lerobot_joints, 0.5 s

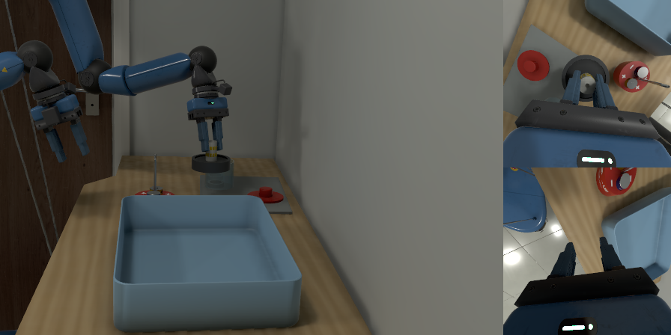R joints -20 -21 135 0 -94 93, 349 -117 183, 32 12 -94, 90 27 34, 46. L joints 0 15 95 14 -94 138, 575 163 167, 25 -24 -94, -70 -72 0, 26. Torso joints 785. Base. Camera 1175 -1358 561, -30 92 -26, 95 32 5
{"right_j1.pos": -20.1, "right_j2.pos": -21.0, "right_j3.pos": 135.1, "right_j4.pos": 0.1, "right_j5.pos": -94.0, "right_j6.pos": 93.1, "right_grip.pos": 49, "left_j1.pos": 0.1, "left_j2.pos": 14.6, "left_j3.pos": 94.6, "left_j4.pos": 13.8, "left_j5.pos": -94.3, "left_j6.pos": 138.5, "left_grip.pos": 28, "t1.pos": 785.1, "forward.pos": 0.0, "left.pos": 0.0, "turn_left.pos": 0.0}

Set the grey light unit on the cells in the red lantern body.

{"right_j1.pos": -20.1, "right_j2.pos": -21.0, "right_j3.pos": 135.1, "right_j4.pos": 0.1, "right_j5.pos": -94.0, "right_j6.pos": 93.2, "right_grip.pos": 49, "left_j1.pos": -7.6, "left_j2.pos": 15.6, "left_j3.pos": 104.5, "left_j4.pos": 14.2, "left_j5.pos": -104.8, "left_j6.pos": 142.0, "left_grip.pos": 16, "t1.pos": 785.1, "forward.pos": -0.2, "left.pos": 0.0, "turn_left.pos": 0.0}
